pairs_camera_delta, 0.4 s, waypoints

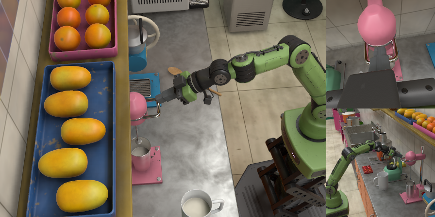R -9 -33 1438, -84 36 41, -7 -81 58, 0. Camera 2478, -3 -58 -82

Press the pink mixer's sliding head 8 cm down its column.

position x=+0 y=+2 z=-1 rotation rx=-0.1 ry=-0.6 rz=+0.0 grip=+1
